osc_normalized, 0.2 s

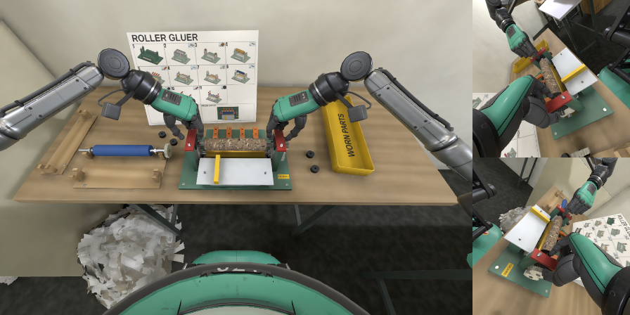R 447 -122 914, 0 4 -100, 1 100 4, 20, tips 15 22 124, 15 72 125, 6 44 74, -10 40 66, -21 39 59. L 447 130 916, 0 -3 -100, 0 100 -3, 21, tips 14 -22 125, 15 -72 126, 6 -43 74, -10 -40 66, -21 -39 59. Base. Head 0 50. Camera 122 0 1299, 55 0 -83, 0 -100 0

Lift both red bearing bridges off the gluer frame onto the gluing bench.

[0.000, 0.000, 0.000, 0.000, 0.000, 0.000, 0.57, 0.000, 0.000, 0.000, 0.000, 0.000, 0.000, 0.000, 0.000, 0.000, 0.000, 0.000, 0.000, 0.000, 0.000, 0.000, 0.000, 0.000, 0.000, 0.000, 0.000, 0.000, 0.60, 0.006, -0.007, 0.000, 0.000, 0.021, 0.000, 0.000, 0.000, 0.000, 0.000, 0.000, 0.000, 0.000, 0.000, 0.000, 0.000, 0.000, 0.000, 0.000, 0.000]
